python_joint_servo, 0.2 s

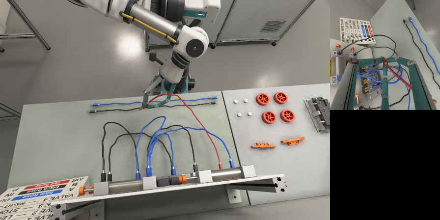R joints 140 29 -113 113 -90 101 121, 520 -176 264, 46 -50 -73, -48 55 -68, 8, tips 0 -12 196, 8 6 198, -7 5 198. Torso joints 292. Base. Camera 797 -125 904, -38 3 -93, -6 100 6
arm.servo_j([2.446, 0.503, -1.970, 1.964, -1.573, 1.755, 2.104])
arm.gripper.move(0.008)
arm.move_thumb(0.000, -0.012, 0.196)
arm.move_index(0.008, 0.006, 0.198)
arm.move_middle(-0.007, 0.005, 0.198)
torso.move(0.292)
base.move(0.000, 0.000, 0.000)

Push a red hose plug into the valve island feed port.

arm.servo_j([2.479, 0.442, -1.891, 1.923, -1.597, 1.718, 1.937])
arm.gripper.move(0.058)
arm.move_thumb(0.000, 0.014, 0.186)
arm.move_index(-0.042, -0.017, 0.166)
arm.move_middle(0.042, -0.017, 0.165)
